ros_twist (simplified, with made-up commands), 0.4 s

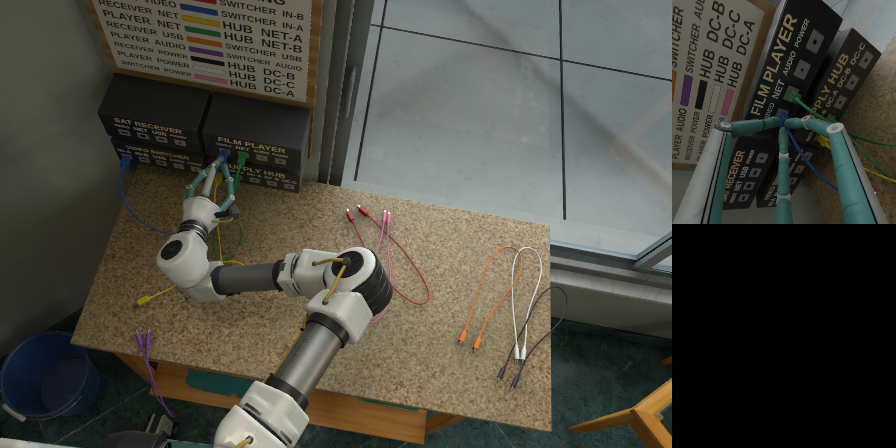R 692 -55 295, 96 -3 -29, -29 13 -95, 6, tips 0 -13 200, 6 4 199, -7 4 199. Base. Camera 22 -302 1419, 45 -3 -89, 11 -99 8

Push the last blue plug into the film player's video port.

twist: {linear: {x: 0.014, y: -0.002, z: 0.001}, angular: {x: 0.00, y: 0.00, z: 0.00}}
gripper: {position: 0.002}
thumb: {thumb_x: 0.000, thumb_y: 0.000, thumb_z: 0.000}
index: {index_x: 0.000, index_y: 0.000, index_z: 0.000}
middle: {middle_x: 0.000, middle_y: 0.000, middle_z: 0.000}
cmd_vel: {linear: {x: 0.000, y: 0.000}, angular: {z: 0.000}}
